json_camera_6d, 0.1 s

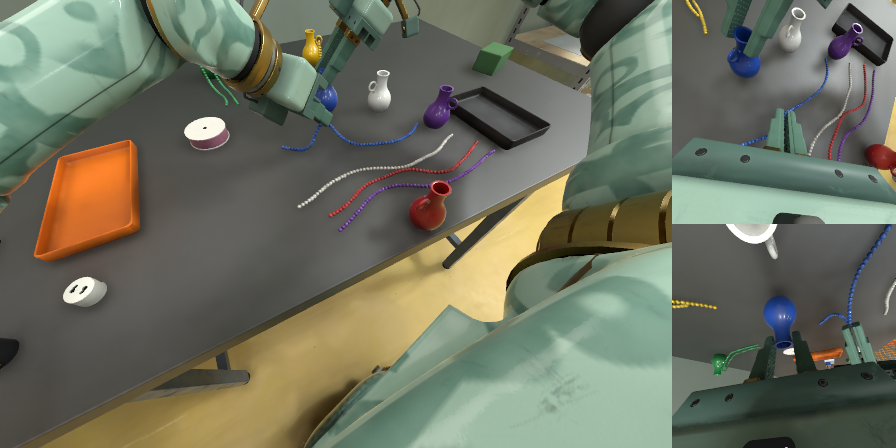R -19 -276 406, -58 58 57, 33 81 -48, 24. L -23 -173 360, 50 2 87, 75 49 -45, 3. Camera 270, 0 -55 -83
{"right": {"position": [-0.019, -0.276, 0.406], "rotation": [0.741, 0.092, 0.666, 0.333, 0.810, -0.482], "gripper": 0.024}, "left": {"position": [-0.023, -0.173, 0.360], "rotation": [0.438, -0.869, -0.230, 0.746, 0.495, -0.446], "gripper": 0.003}}

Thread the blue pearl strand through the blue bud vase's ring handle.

{"right": {"position": [-0.024, -0.276, 0.396], "rotation": [0.674, 0.048, 0.737, 0.393, 0.822, -0.412], "gripper": 0.014}, "left": {"position": [-0.060, -0.187, 0.320], "rotation": [0.319, -0.931, -0.177, 0.799, 0.365, -0.478], "gripper": 0.000}}
